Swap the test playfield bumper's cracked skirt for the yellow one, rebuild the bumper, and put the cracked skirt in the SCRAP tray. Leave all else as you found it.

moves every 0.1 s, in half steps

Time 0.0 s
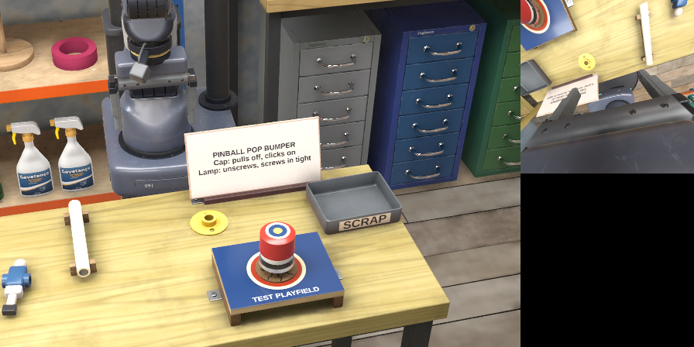C537 R462701555500600500402500479110e450628638

hold
R504500496500502500500
R513500490500504500500
R530502478500510500500
R546502466500514500500
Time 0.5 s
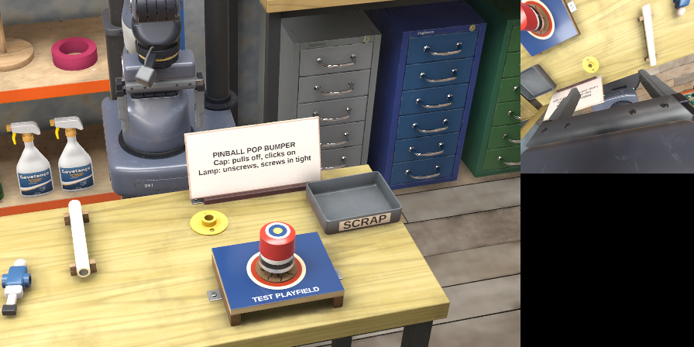C537 R466701552500600500401500484110e451628635

R563504454500520500500
R572506447500524500500
R576506445500526498500
R576506445500530498500
R574508447500532500500
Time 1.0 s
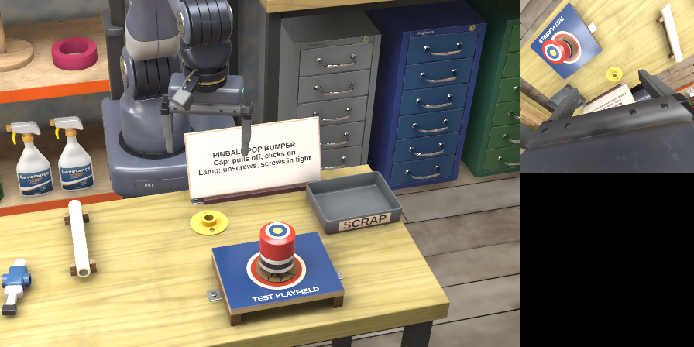C537 R486703537499600500400499509110e457630618

R572510447500532500500
R569510450500530498500
R561510455498526498500
R559514457498522498500
R556520459500516500500
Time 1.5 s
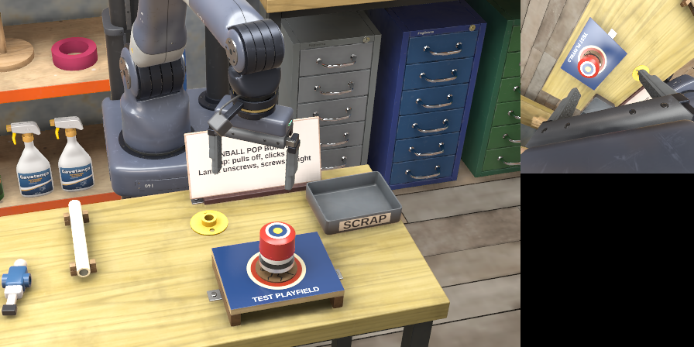C537 R505707524500600500406500533110e467636602

R545522469500512500500
R524520483500508498500
R509512493498506498500
hold
hold
hold
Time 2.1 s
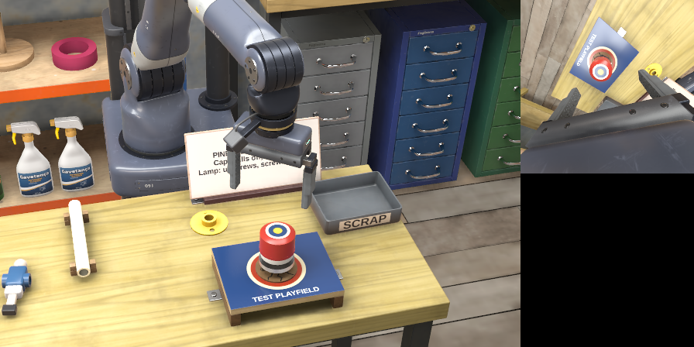C537 R510710520500600500408500539110e471640595

hold
hold
R496496502
hold
R496498502
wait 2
R500508500500502500466
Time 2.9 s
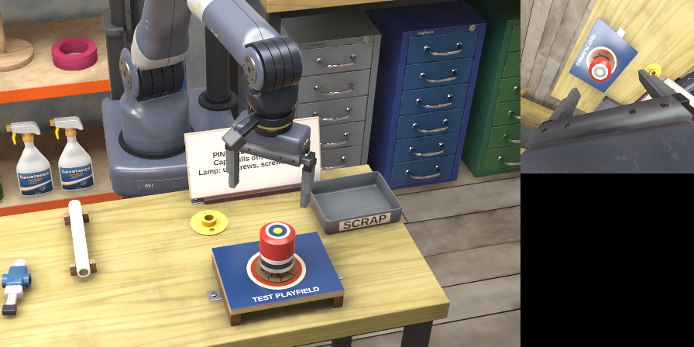C537 R510710521500600500408500539110e471639596

R504522498500506500500
R511542495500512500500
R515558490500516500500
R513566490500516500500
R507560495500512500500
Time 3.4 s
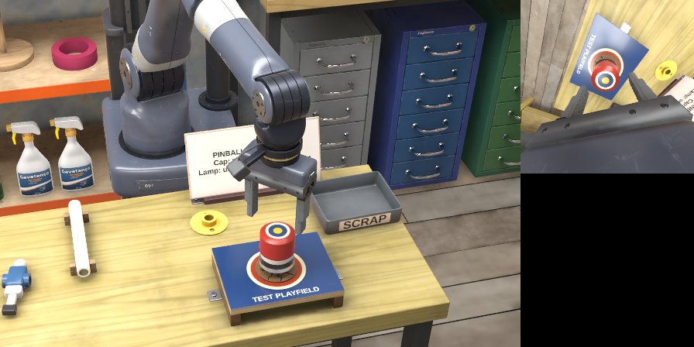C537 R513724519499600500413499550076e474643591

R504552498
R502546500
R500534502
R498522502
R498510500
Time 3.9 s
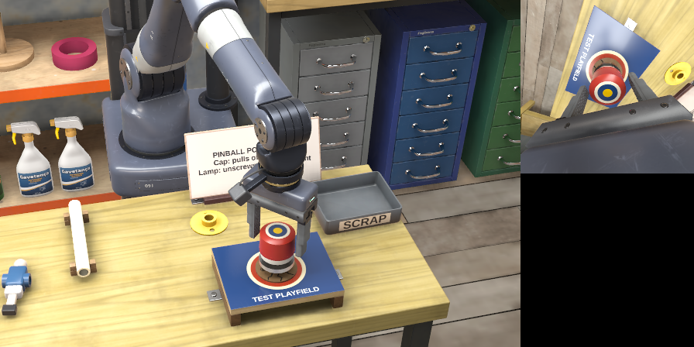C537 R513734518499600500414499551076e476645588

hold
hold
hold
R498498502500500498460
R498498502500500498460
R498498502500500500460
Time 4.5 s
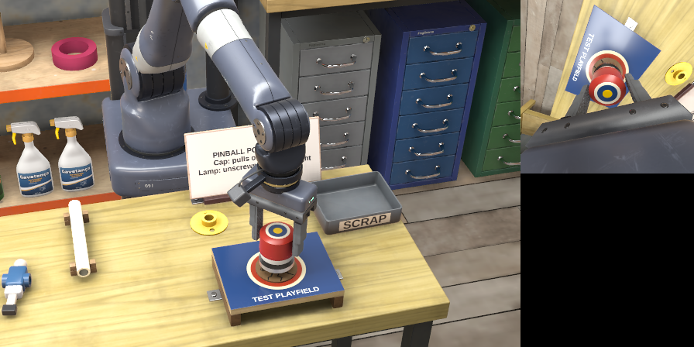C537 R513734518500600500414500551060e475645588

R498498500500500500460
R498498500500500500460
R498498502500500500490
R498498502500500500490
R498498502500500500490
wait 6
R498486500
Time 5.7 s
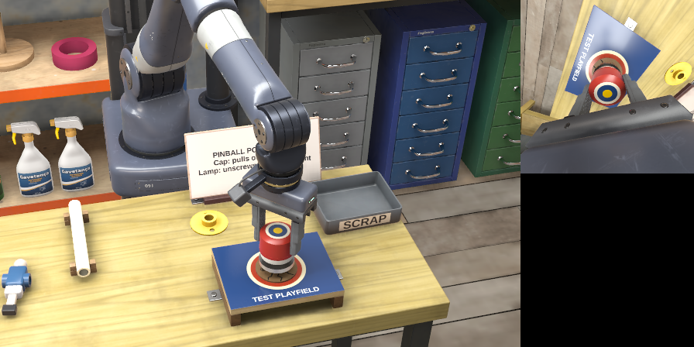C537 R513734518500600500414500551056e476645588

R498474500
R498462502
R496460502500502500500
R492458503500508500500
R482464504500516500500
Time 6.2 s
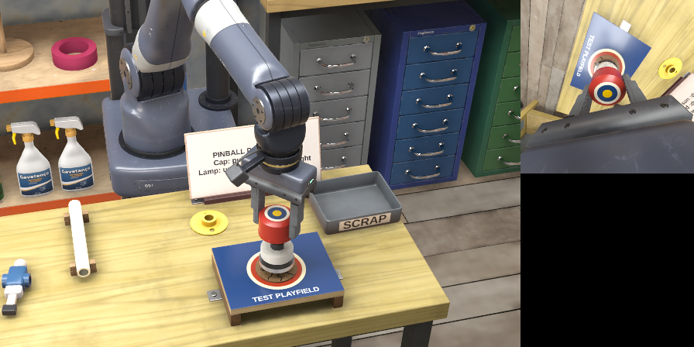C537 R512724519500600500416500555056e474643591

R461480507500526500500
R441496511500532500500
R429508512500534500500
R423520513500536500500
R419530514500536500500
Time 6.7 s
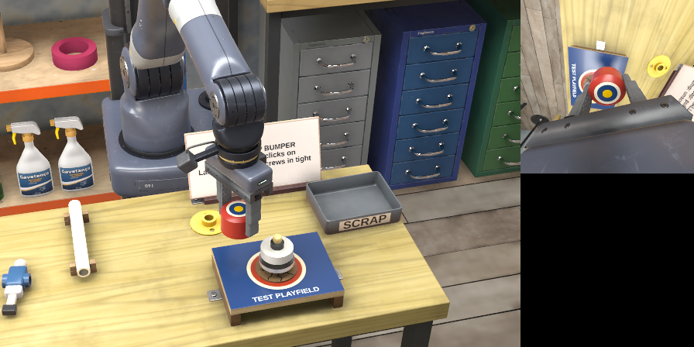C537 R495726521500600500437500578056e467639595

R419538514500534500500
R425544513500534502500
R431552512500536502500
R439560511500534500500
R449568510498534500500
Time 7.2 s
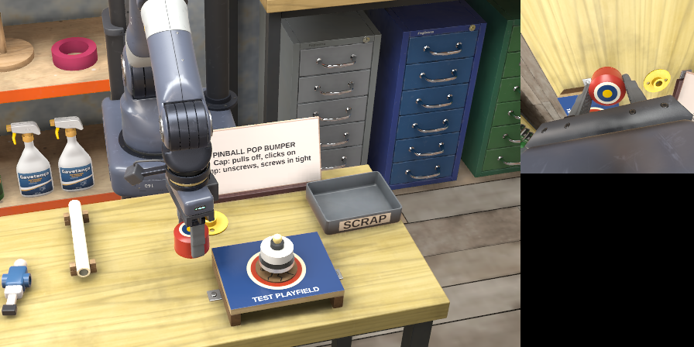C537 R476741524501600500466500594056e460638595

R464570506498532502500
R478564505500528500500
R490548503500518500500
R496528500
R498514502
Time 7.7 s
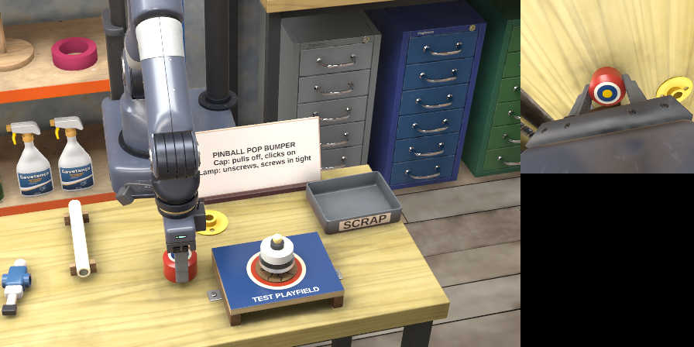C537 R472754525500600500483500598056e459641589

hold
hold
R500496500
R500498500
R500502500
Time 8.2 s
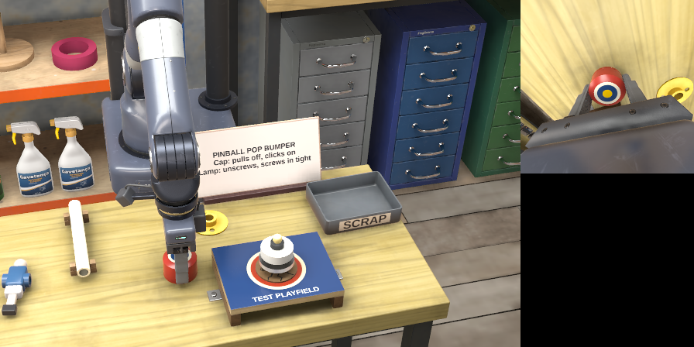C537 R472755525500600500482500598056e459641589

R500504502
R498506502
R498506502
R498498500
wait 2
R500500502
hold
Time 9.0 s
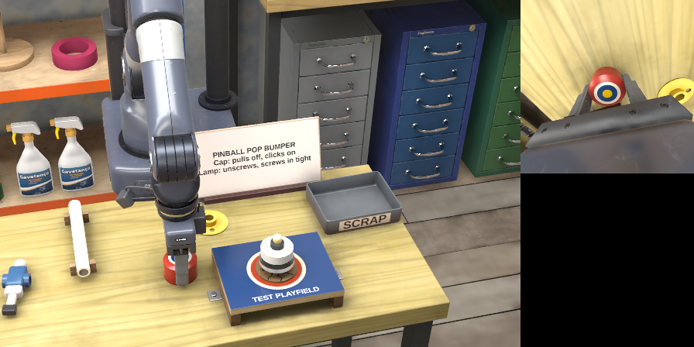C537 R472755525500600500482500598056e460641589

hold
R498498500500500500520
hold
hold
R500500502
hold
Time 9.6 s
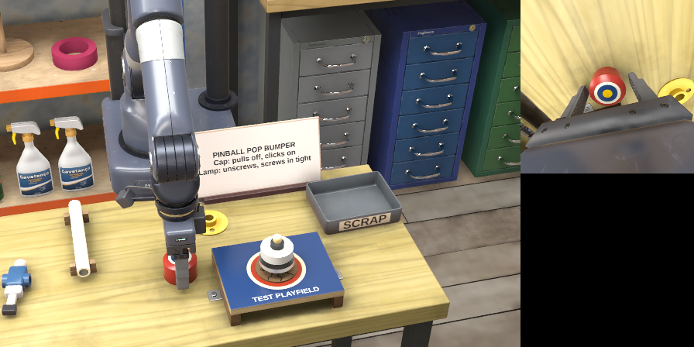C537 R472755525500600500482500598076e460641589

R498488502
R498474500
R500460500500502500500
R500450502500506500500
R510450501500516500500
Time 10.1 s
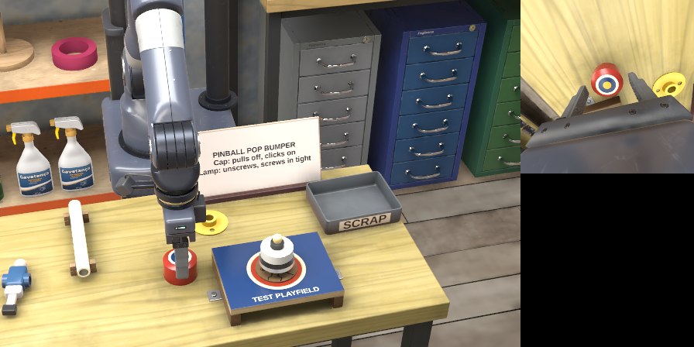C537 R472747525500600500484500599076e459639593

R522456497500528500462
R536460496500534500500
R546462495500536500500
R551462492500538500500
R555464491500538500500
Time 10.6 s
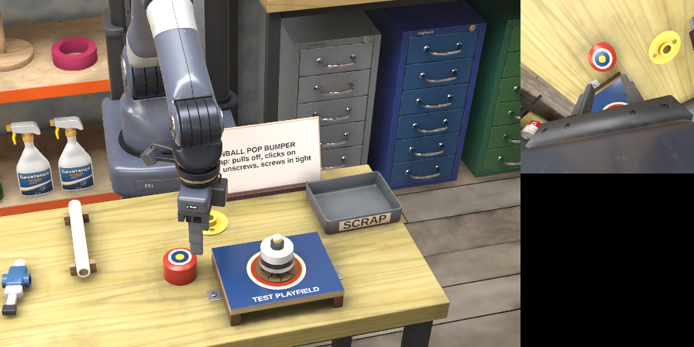C537 R483736523500600500516500599046e462638596

R559468491500536498500
R561468491500536498500
R561470491500538500500
R562474493500538500500
R560478493500536500500
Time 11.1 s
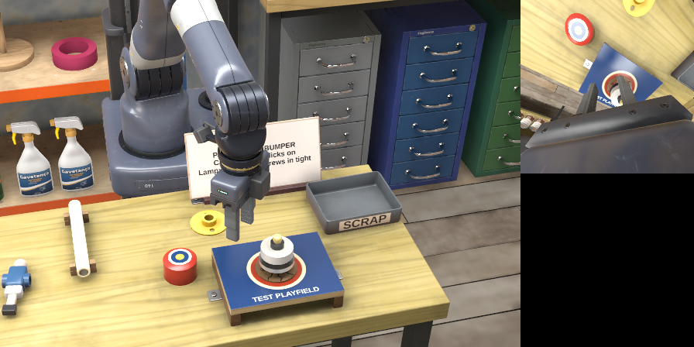C537 R500728521500600500549500587038e468640594

R557480491500536500500
R551490492500538500500
R543500493500538498500
R528518497500528498500
R512534499500516500500
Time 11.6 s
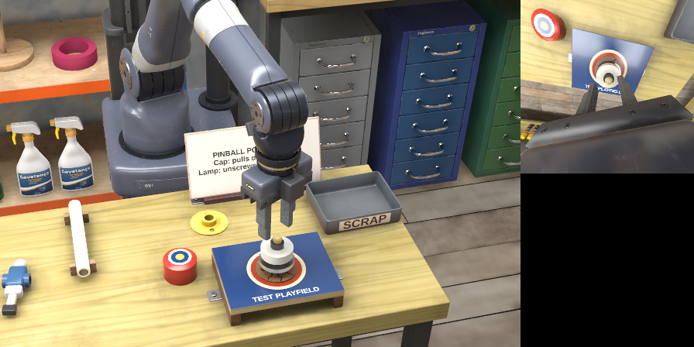C537 R513728519500600500574500567038e474643590

R502538500
R498532502500502500500
R498518502
hold
hold
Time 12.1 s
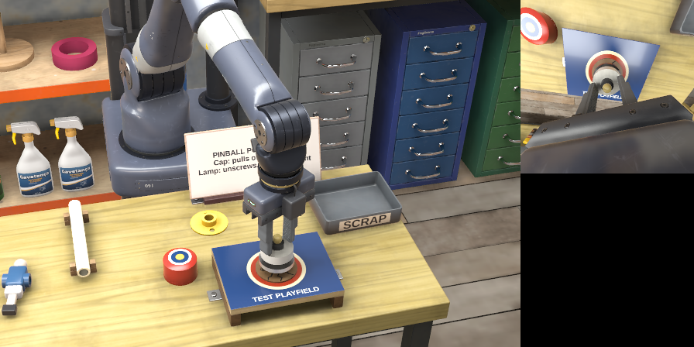C537 R513735519500600500576500564038e476645588

R498498502500500498462
hold
hold
hold
hold
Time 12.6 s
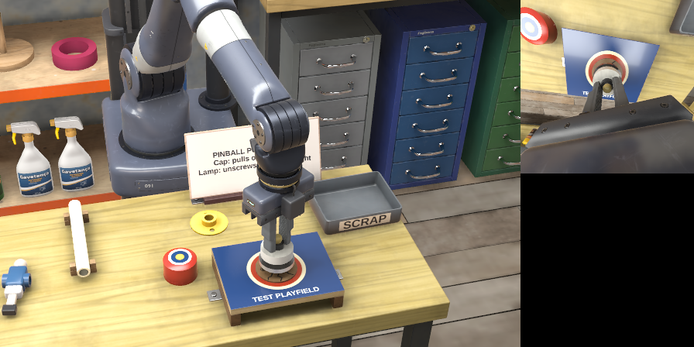C537 R513735519500600500576499564021e475645588

hold
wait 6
R500498502500474500500
R500498502498446500500
R500498502498420500500
R500498502500398500500
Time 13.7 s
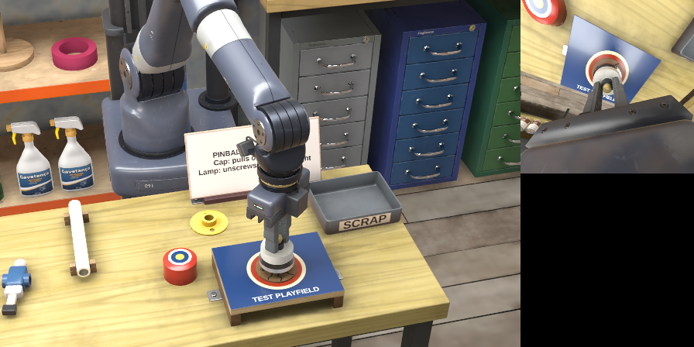C537 R513735519500600500549500587021e475645588

R500498502500390500500
R500498502500388498500
R500498502500388498500
R500498502500388498500
R500498502500388498500
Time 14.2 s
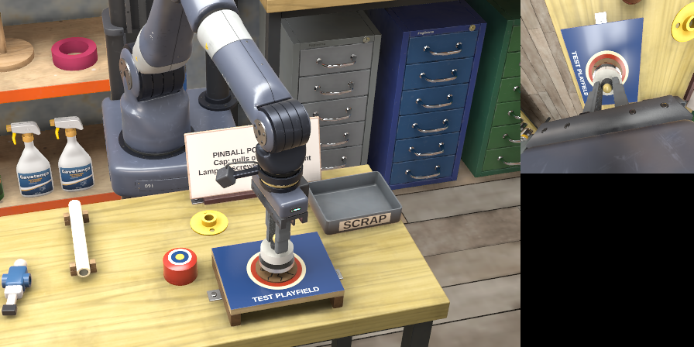C537 R513735518500600500449500586021e476645588

R500498502500390498500
R500498502500390498500
R500498504500388498500
R500498504500390498500
R500498504502390498500
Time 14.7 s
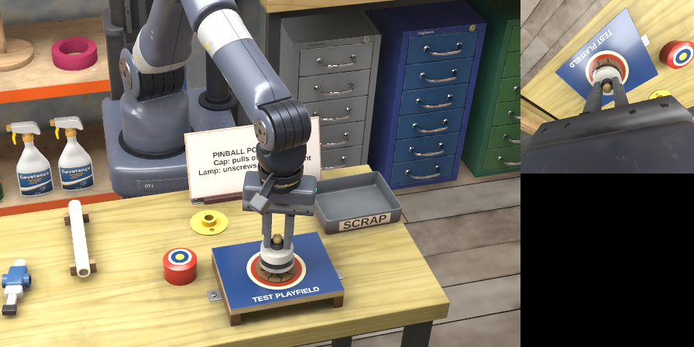C537 R513735518499600500400499499021e476645589

R500498504502390498500
R500498502502390498500
R500498502502390498500
R498498502502390498500
R498498502500390498500
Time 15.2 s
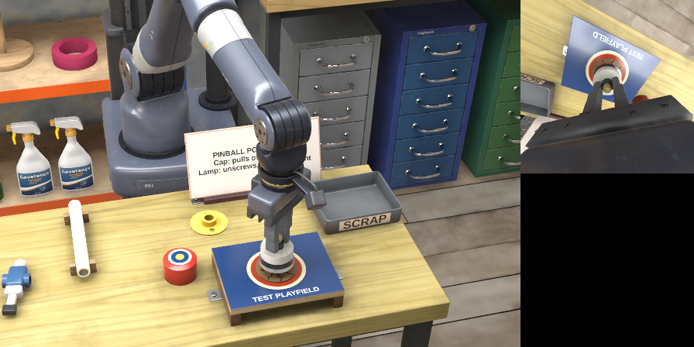C537 R513735518500600500450500413021e476645589

R498498502500390498500
R500498502502388500500
R500498502502390500500
R500498502502392500500
R498498502502390500500
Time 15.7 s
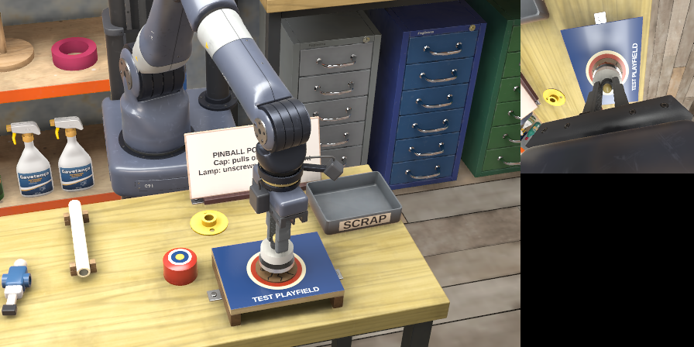C537 R513734519500600500549500413021e476645589

R498498502502388498500
R500498502500388500500
R500496502500390500500
R500496502500394500500
R500496502500410500500
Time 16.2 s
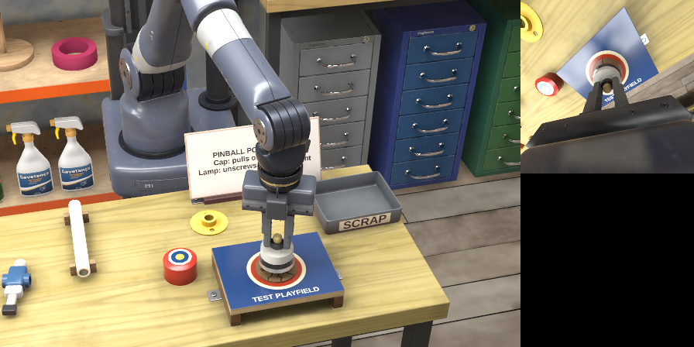C537 R513734519500600500600500497021e475645589

R500498502500430500500
R500498502500462500500
hold
hold
R500498502500502500512
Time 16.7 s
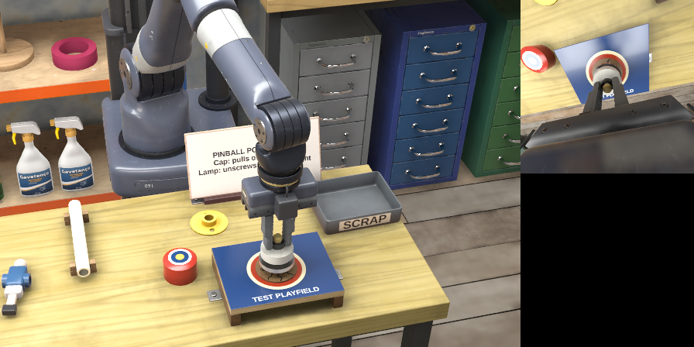C537 R513734519500600500595500530021e475645589

hold
hold
R498498500500500500500
R498498500500504500500
R498498502500526500500
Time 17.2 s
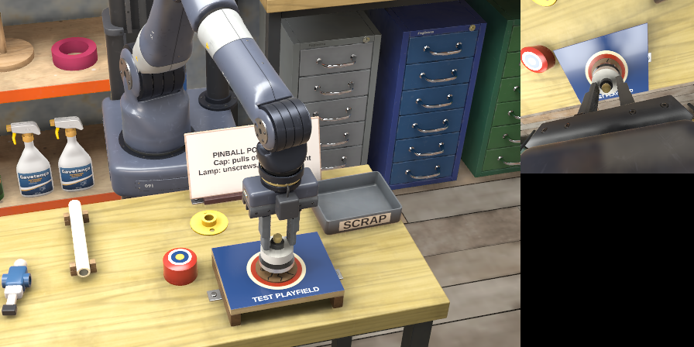C537 R514734519500600500596500528033e476645589

R498498502500554500500
R498498502500580500500
R498498500500600500500
R498498500500608500500
R498500500500610500500
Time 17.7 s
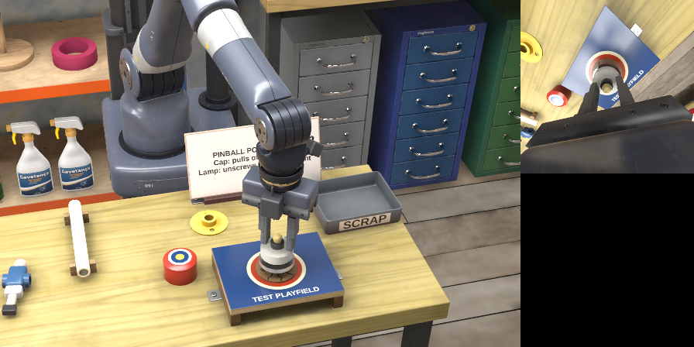C537 R514734519500600500589500453033e476645589

R498500502500610500500
R498498502500612500500
R498498502500610500500
R498498500500610500500
R498498500500610500500
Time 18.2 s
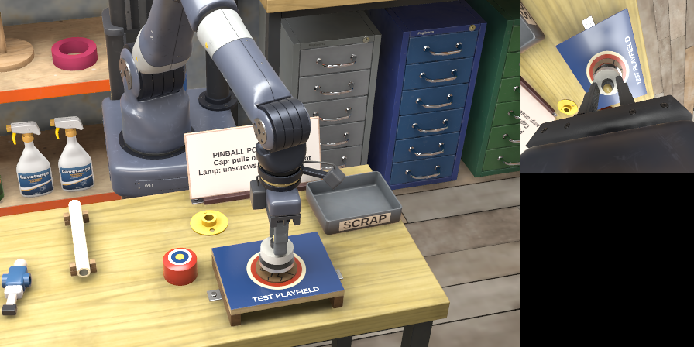C537 R514734519500600500504500400033e475645589

R498498502500610502500
R498500502500612502500
R498500500500610500500
R498498500500612500500
R498498502500610500500
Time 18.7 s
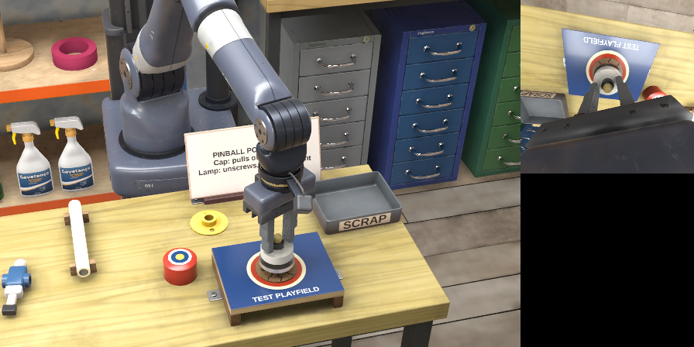C537 R514734518500600500416500446033e476645588

R498498502500612500500
R498498502500610500500
R498498500500610500500
R498500502500610500500
R498500502500612500500
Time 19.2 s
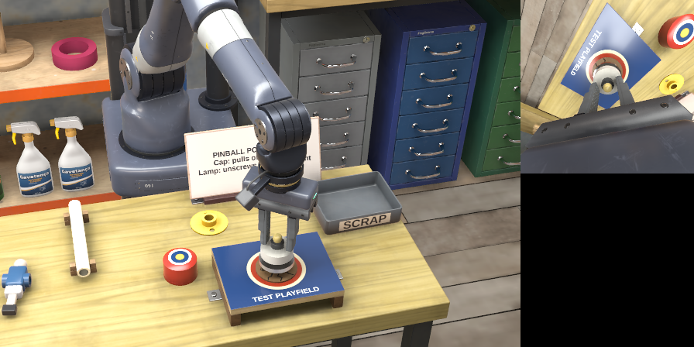C537 R514734519500600500411500545033e476645588

R498498502500612500500
R498498500498612500500
R498498500498610500500
R498498502500610500500
R498498502500608500500
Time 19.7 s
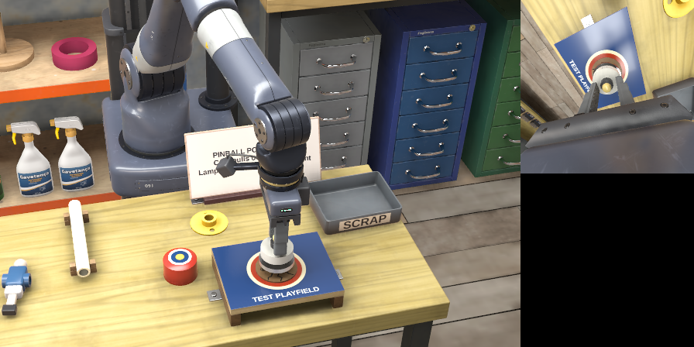C537 R514734519500600500494500600033e475645589

R498500500500610500500
R498500500500608500500
R498498500500592500500
R498498502500568500500
R498498502500538500500
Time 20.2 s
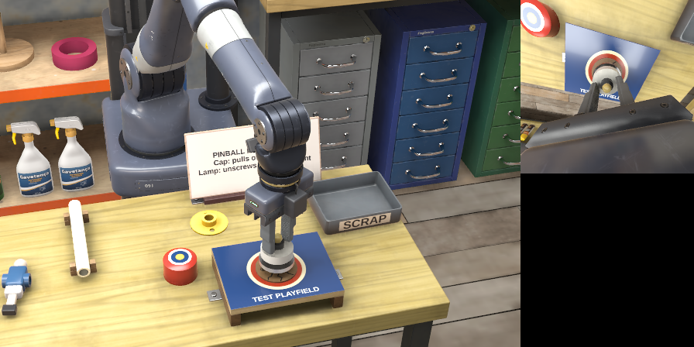C537 R514734519500600500574500568033e475645589

hold
R498498500500502500500
R498498502500500500492
hold
hold
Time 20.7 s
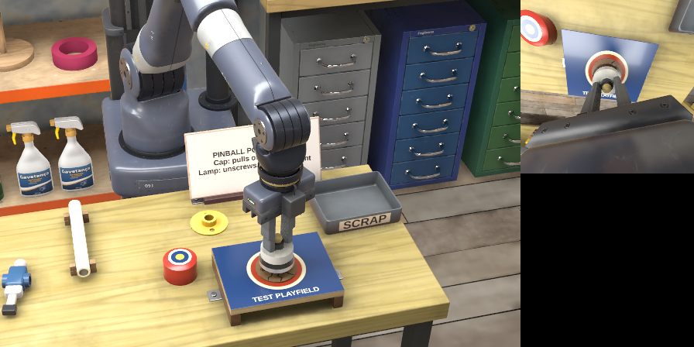C537 R514734519500600500578500563025e475645589

R498500500500500500492
hold
hold
R500500502500500500492
hold
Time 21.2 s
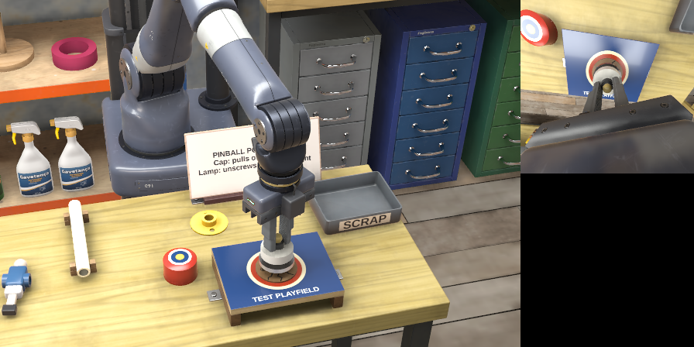C537 R513734519500600500578500563021e476645588

hold
R500498502500474498500
R500498502500444498500
R500496502500416500500
R500496502500398500500
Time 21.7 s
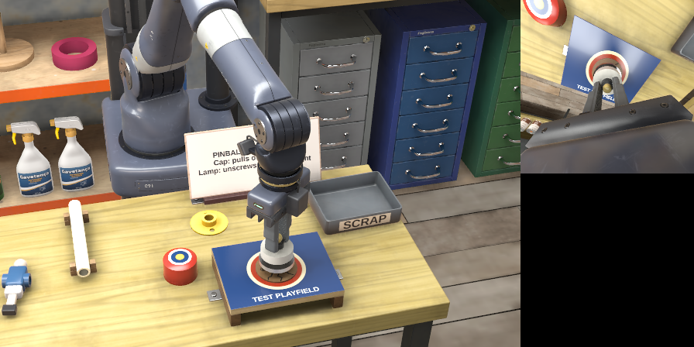C537 R513734519500600500549500587021e476645589

R500496502500390498500
R500496502500386498500
R500496502500390498500
R500496502500390498500
R500496502500388498500
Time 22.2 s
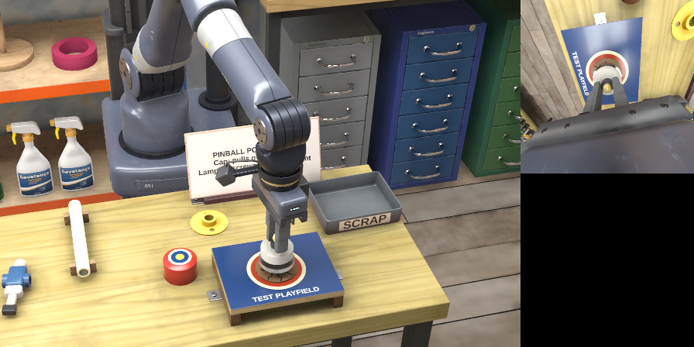C537 R513734518500600500451500587021e475645589

R500496502500388498500
R500496504502390498500
R500494504502390500500
R500494504500388500500
R500494504500388498500
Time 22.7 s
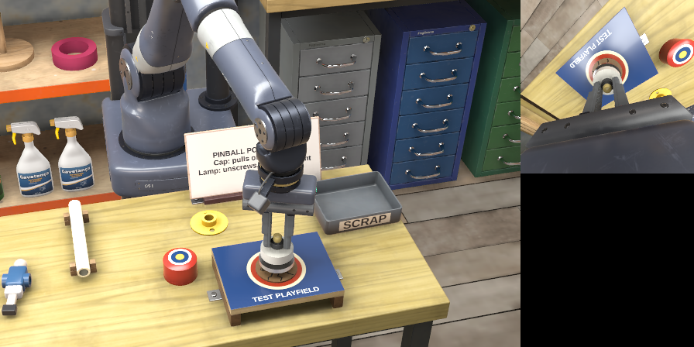C537 R513734518500600500400500501021e476645589

R500494504502388498500
R500494504502388500500
R500494504500388500500
R500494502500388498500
R498494502502390498500
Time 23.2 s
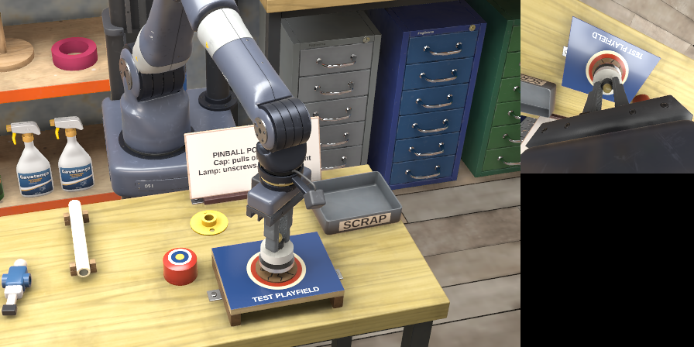C537 R513734518500600500449500414021e475645589

R498494502502388500500
R498494502500388500500
R500494502500388498500
R500494502500388498500
R500494502500390500500
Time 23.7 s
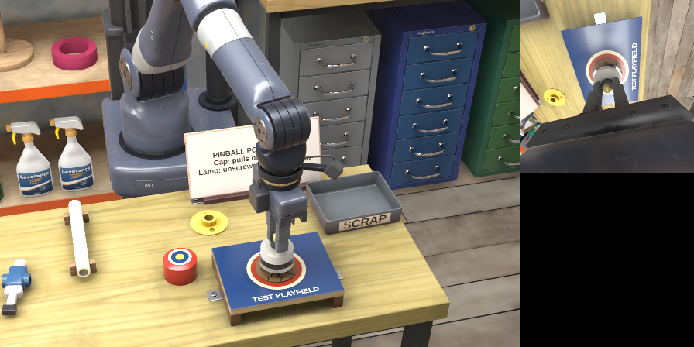C537 R513734519500600500549500413021e475645589

R498494502500390500500
R500494502500390498500
R500494502500388500500
R500494502500392500500
R500494502500408500500
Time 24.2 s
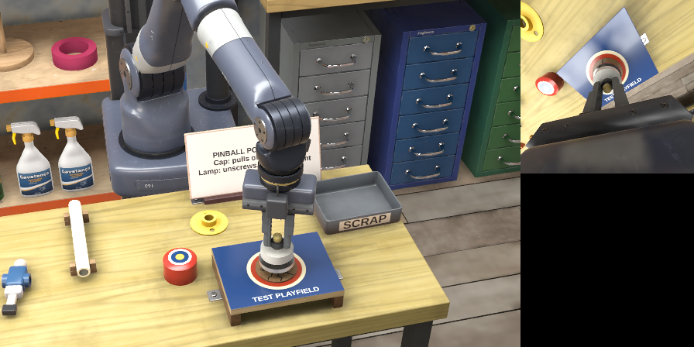C537 R513734519500600500600500498021e475645589

R500494502500432500500
R500494502500462500500
R500494502500488500500
hold
hold
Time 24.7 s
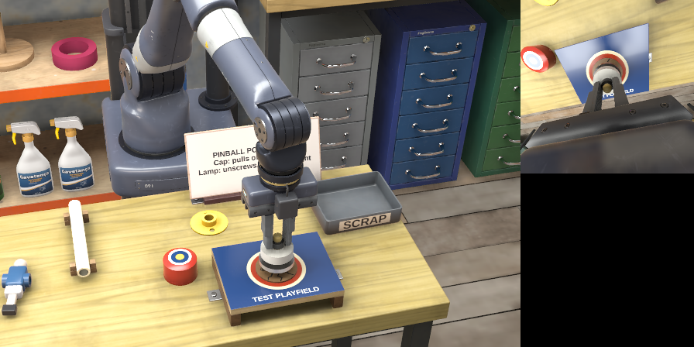C537 R513734519500600500595500530021e475645589

R498498502500500500500
hold
hold
hold
R498498502500500500500
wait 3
R498498502500500500512
hold
hold
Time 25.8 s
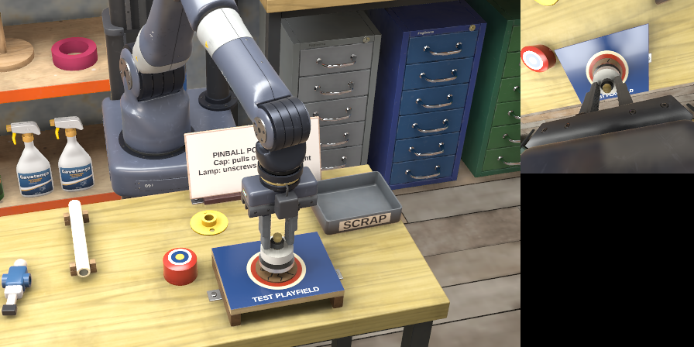C537 R513734519500600500595500530033e475645589

hold
R498498500500506500500
R500496500500530500500
R500496502500558500500
R498498502500584500500
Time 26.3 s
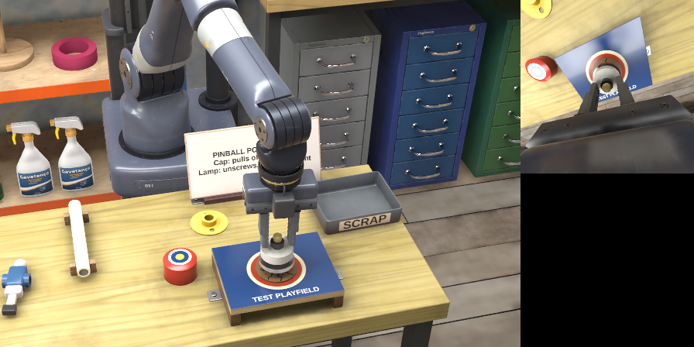C537 R514734519500600500600500508033e476645589

R498498502500600500500
R498498500500610500500
R498498500500612500500
R498500502500612500500
R498500502500612500500
